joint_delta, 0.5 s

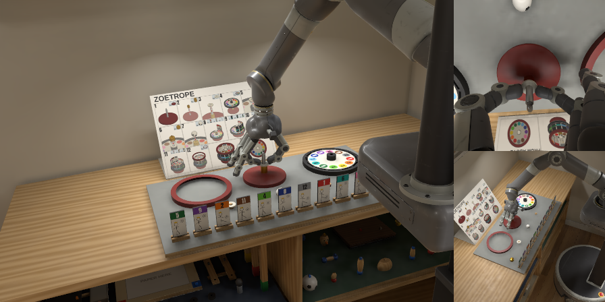R joints -16 56 9 85 -24 42 -70, 648 242 826, 5 2 -100, 0 100 2, 20, tips 0 -23 158, 30 97 175, 0 20 160, -30 105 172. Torso joints 811. Base. Camera -548 529 1414, 91 -13 -40, -17 -98 -7

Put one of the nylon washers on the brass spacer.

R500501500500500498501512t500495500i500514492m500507500r500510493 B500500500
